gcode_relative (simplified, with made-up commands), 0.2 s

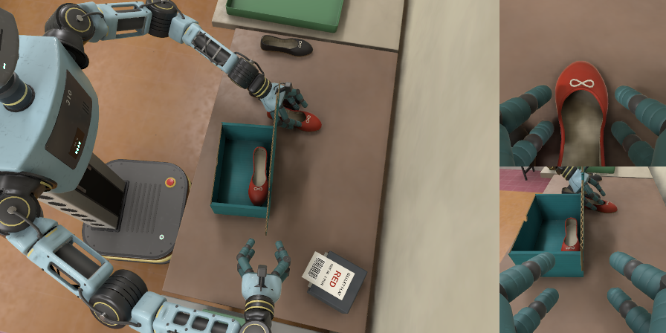R 592 -246 222, 0 87 -50, 100 0 0, 46, tips 19 -31 131, 19 31 131, -19 31 131, -19 -31 131. L 655 199 35, 74 -22 -64, -22 -97 7, 53, tips 19 35 131, 19 -34 131, -19 -35 131, -19 35 131. Base. Camera 610 -378 1158, -7 33 -94, 100 9 -4

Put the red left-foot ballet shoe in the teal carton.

T1 G91 G1 X0.0 Y0.0 Z0.0 A0.0 B0.0 C0.0 S46.2
T2 G91 G1 X0.0 Y0.0 Z0.0 A0.0 B0.0 C0.0 S48.5
T2 M100 (thumb) 0.0 -5.7 0.4
T2 M100 (index) 0.0 5.9 -0.6
T2 M100 (middle) 0.0 6.2 0.0
T2 M100 (ring) 0.0 -5.9 0.0
